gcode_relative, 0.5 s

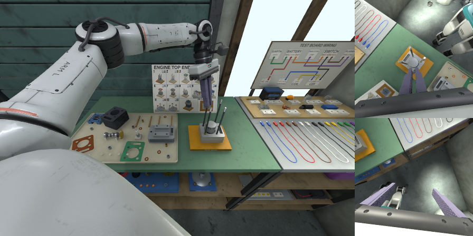R 405 -302 298, 0 0 -100, 0 -100 0, 128. L 569 176 209, -6 -30 -95, -98 19 0, 10. Base. Head 34 42. Camera 140 47 506, 62 42 -67, 56 -83 0

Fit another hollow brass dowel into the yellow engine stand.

T2 G91 G1 X-0.8 Y0.7 Z-89.2 A0.0 B0.0 C0.0 S0.0
